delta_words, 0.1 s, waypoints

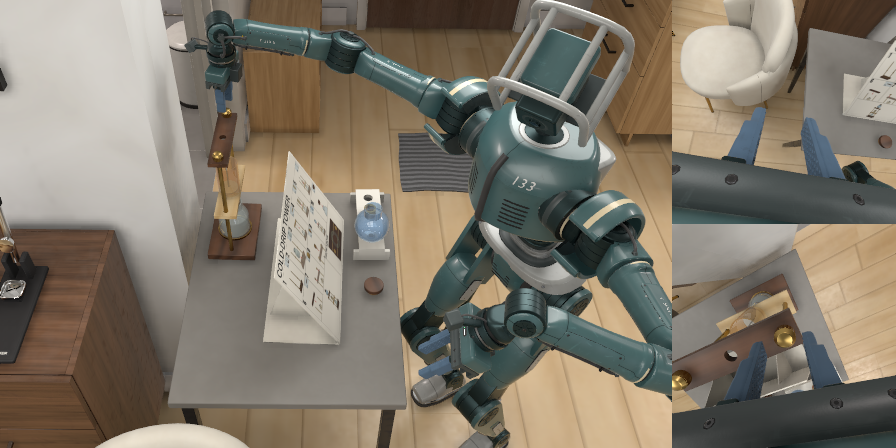R -259 1045 1359, -5 100 1, 23 0 97, 39. L 177 1027 617, -64 77 5, 8 0 100, 39. Base. Camera 1450, 1 74 67, 100 -2 0

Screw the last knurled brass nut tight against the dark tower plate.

R right 1 down 1 tipright 2 L near 1 cw 1 B500500500
